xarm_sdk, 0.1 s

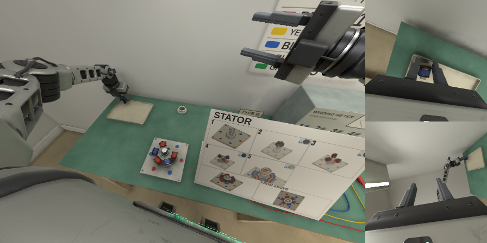R 437 -24 1218, 34 94 0, 0 0 -100, 50. L 553 539 816, 27 7 -96, 25 -97 0, 31. Base. Head 18 51. Camera 113 24 1303, 60 19 -78, 31 -95 0
right.set_servo_cartesian([436.9, -24.3, 1218.3, -90.3, 0.2, -20.1])
right.set_gripper_position(386)
left.set_servo_cartesian([553.4, 538.8, 816.3, 179.9, -16.4, 14.6])
left.set_gripper_position(241)
base.move(0.0, 0.0, 0.0)
head.move(17.9, 51.1)

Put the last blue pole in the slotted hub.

right.set_servo_cartesian([436.5, -24.5, 1218.5, -90.3, 0.2, -20.1])
left.set_servo_cartesian([552.3, 536.7, 855.2, 179.9, -16.4, 14.4])
left.set_gripper_position(1)
base.move(-0.1, 0.0, 0.0)
